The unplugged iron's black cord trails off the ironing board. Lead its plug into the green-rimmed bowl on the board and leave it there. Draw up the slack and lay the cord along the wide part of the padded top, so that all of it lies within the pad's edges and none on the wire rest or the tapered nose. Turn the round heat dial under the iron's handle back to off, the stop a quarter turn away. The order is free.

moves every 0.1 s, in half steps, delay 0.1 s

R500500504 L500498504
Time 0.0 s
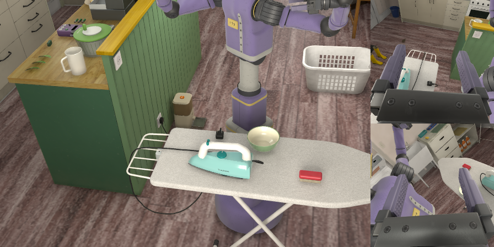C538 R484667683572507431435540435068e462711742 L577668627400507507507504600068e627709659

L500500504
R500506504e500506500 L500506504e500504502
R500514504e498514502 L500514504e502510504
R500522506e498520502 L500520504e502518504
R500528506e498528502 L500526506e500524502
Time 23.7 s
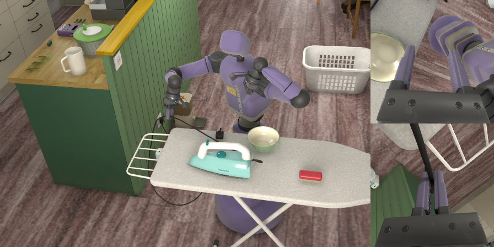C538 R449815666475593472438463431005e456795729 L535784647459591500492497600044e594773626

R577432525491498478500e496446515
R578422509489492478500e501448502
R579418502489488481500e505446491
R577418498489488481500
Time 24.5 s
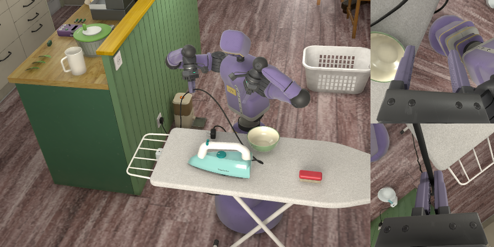C538 R482779666502588453440464429005e458771726 L535784647459591500492497600044e594772626

R547412450473482509500
R546412449470482512500
R543410448469482510500
R543410448469482510500
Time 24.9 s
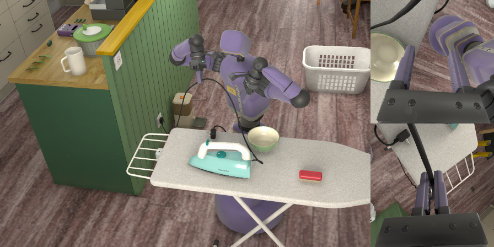C538 R491763656503579439451448430005e464763719 L535784647459591500492497600044e594772626

R543410448470482512500
R543410448470482512500
R546410449469484510500
R544410449469484510500
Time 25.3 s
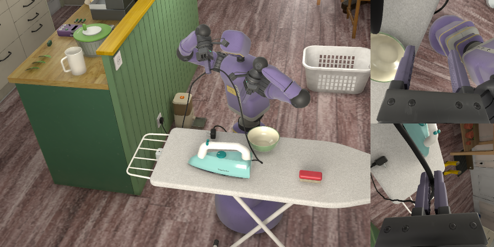C538 R500743643506565424466430437005e474753712 L535784647459591500492497600044e594772626

R542414453470484512500
R536422460474486510500
R526444472481488507500
R516464483487492504500
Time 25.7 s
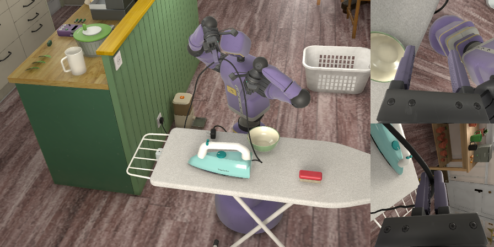C538 R509726633511551415478418448005e487745706 L535784647459591500492497600044e594772626

R507482492
hold
hold
hold
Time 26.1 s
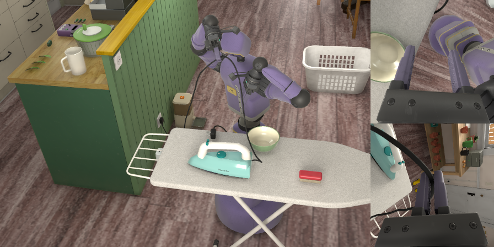C538 R510723631512548413480415451005e492744705 L535784647459591500492497600044e594772626

hold
hold
R500500504
hold
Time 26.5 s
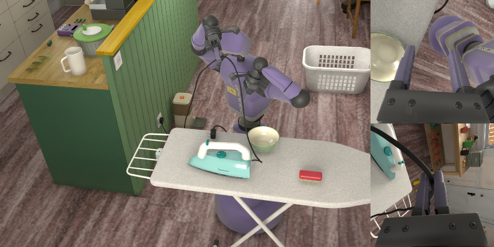C538 R510723631512548413480415451005e492744705 L535784647459591500492497600044e594772626

hold
hold
hold
hold
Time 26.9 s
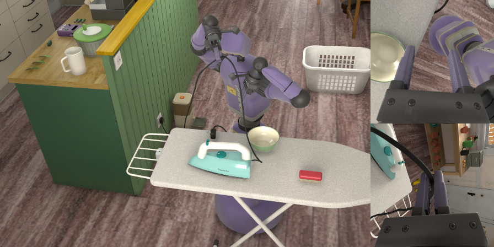C538 R510723631512548413480415451005e492744705 L535784647459591500492497600044e594772626

L488504503498498501500
L473512500499494503500
L450524498497490504500
L428534495495486504500
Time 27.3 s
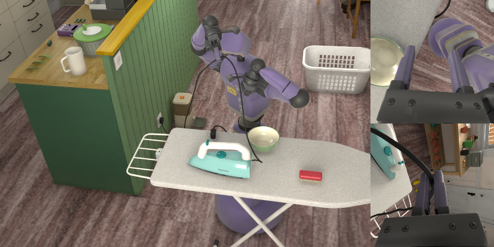C538 R510723631512548413480415451005e492744705 L530786646458591498489497599044e593771626

L414540497497480508500
L409544500500474513500
R500498504 L409544509503466521500e436478491
L410542517506460526500
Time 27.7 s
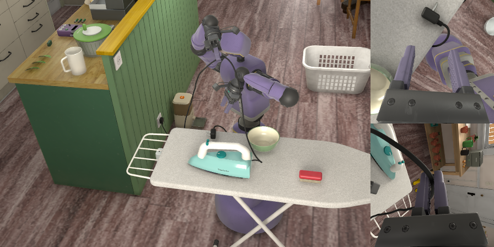C538 R510723631512548413480415451005e492744705 L511795645453588490472496596044e581767622

L421536525510458529500
L430530530511456532500
L438526532512456534500
L442524533512456534500
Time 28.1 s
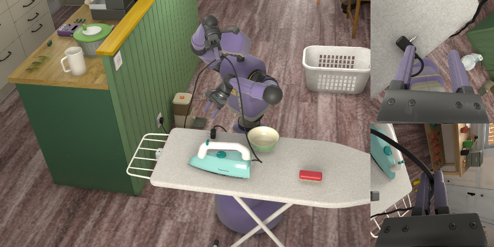C538 R510723631512548413480415451005e492744705 L494804650441578478445481581044e565762622

L445522533509458536500
L444520536501464539500e394506534
L448514539488472544500e388512548
L457506539479480544500e395518558
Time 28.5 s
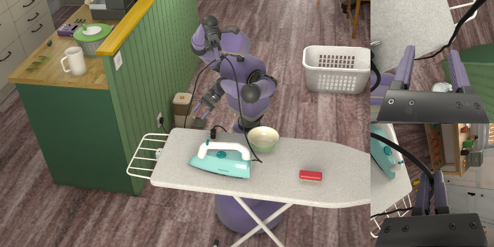C538 R510723631512548413480415451005e492744705 L481809656430560461432461562044e543762627

L469498533478488537500e420518555
L480496523480494528500e448512543
L491498513487498515500e473510522
hold
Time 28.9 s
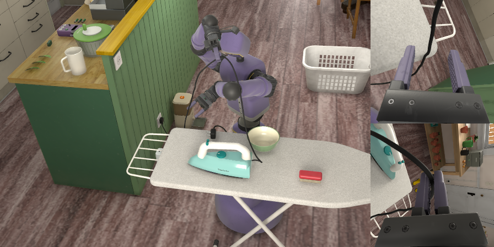C538 R510723631512548413480415451005e492744705 L475809662422535448437454563044e524765639

L504498503
hold
R502500504
hold
hold
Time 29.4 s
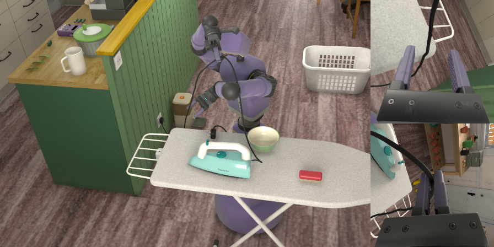C538 R510723631512548413480415451005e492744705 L475809662422534448438454563044e523766640

L493504495500500500496
L483508488
L473512482
L469514477
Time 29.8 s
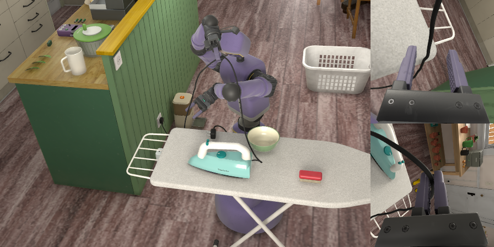C538 R510723631512548413480415451005e492744705 L472810660422534448438454563040e523767639

L472512480
L480508487
L491504495
L498500501
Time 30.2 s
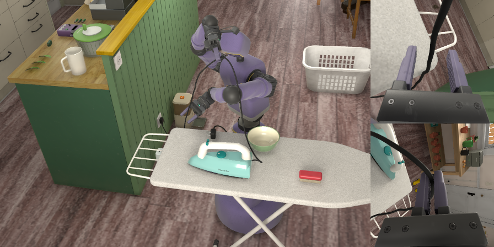C538 R510723631512548413480415451005e492744705 L467813656422534448438454563040e524769638

hold
L502498504500500500495
hold
hold
L501498502500500500495
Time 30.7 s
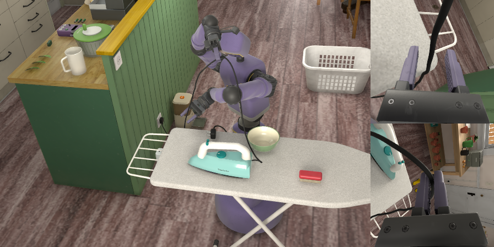C538 R510723631512548413480415451005e492744705 L467813656422534448438454563035e524769638

hold
L501498502500500500495
hold
L502500504500500500495
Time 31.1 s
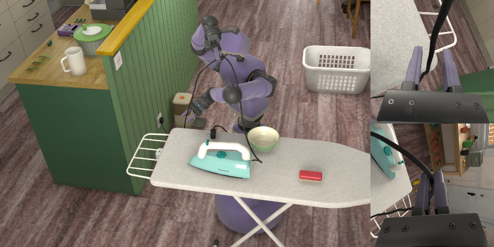C538 R510723631512548413480415451005e492744705 L466813656422534448438454563025e524769637

hold
L501498502498500501495
hold
L503498501500500500495
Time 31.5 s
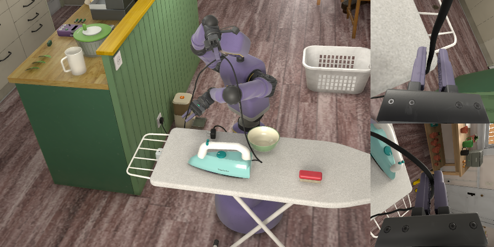C538 R510723631512548413480415451005e492744705 L466813656422534448438454564015e524769638

Le503492501
L502500504500500500497
hold
L501498502500500500497
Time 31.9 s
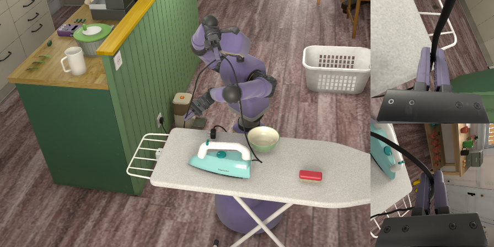C538 R510723631512548413480415451005e492744705 L467813656422534448438454563006e524768638

L501498502
hold
L502498504500500500504
hold
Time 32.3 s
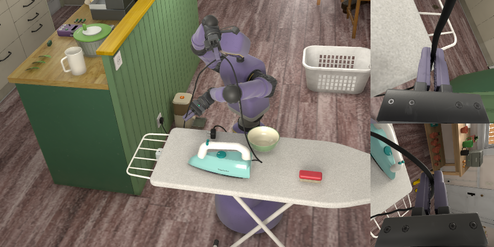C538 R510723631512548413480415451005e492744705 L467813656422534448438454563005e524768638

hold
L501500502
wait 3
R495506498498502501500 L512494503503504492500
R485514492498504505500 L528490502508510480500
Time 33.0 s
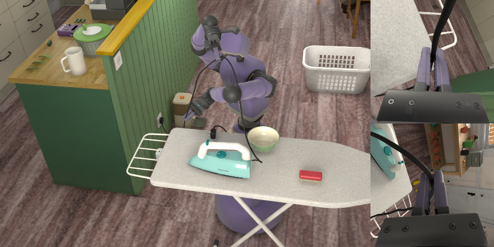C538 R510723631512547413480415451005e492744705 L467813656422535448437455564005e524768638

R472524485499506507500 L545486500514514469500
R463532478500508509500 L558482501518518460500
R456538475501510511500 L565480502520522455500
R455540475502512513500 L568478502522522454500
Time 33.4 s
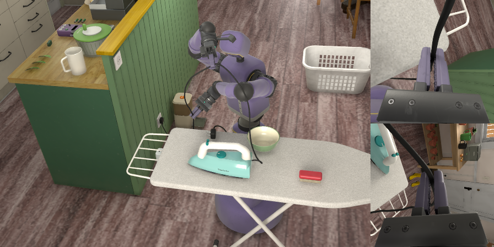C538 R503729626504547412483413453005e488747704 L477810656429560463435464567005e536762631

R455544480503510512500 L572476501524520453500e588478479
R455550484508508507500 L577474498525518455500
R454562491513508505500 L590474492527512460500
R454574496520508504500 L599476483528504466500
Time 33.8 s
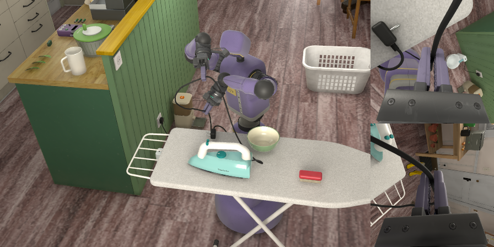C538 R491742621494552415486415449005e482753702 L497804654452587488434474570005e562758624

R453580500524508504500 L601478475530498474500
R453584505527508500500 L602482468530492479500
R454586507527508500500 L600484463527484482500
R454586507527506500500 L593488457523476484500
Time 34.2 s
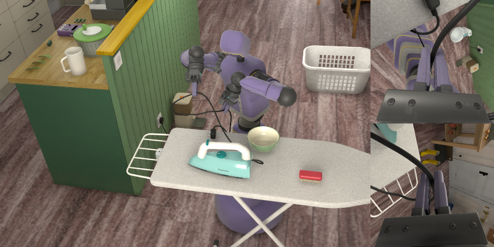C538 R482759620489566426484425436005e479758701 L516800648465594505428470562005e579766622

R454584507527506500500 L581494447517464489500
R454584507528508502500 L567502436510452493500
R457582508526506503500 L555506431506446495500
R462578509525504501500 L549508432505444496500
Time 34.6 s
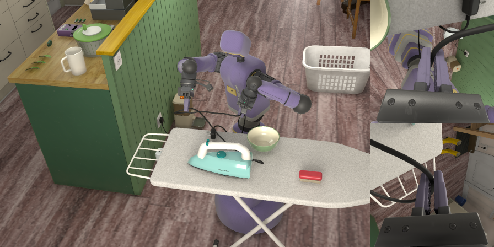C538 R471778620485580441481440423005e477765699 L533800635468595507412468534005e596779625

R469572510521504503500 L545508433503442496500
R477566511518504505500 L545508433502442499500
R482564513515502504500 L545508433502444499500
R486564513513500505500 L545508433501444497500e510522511
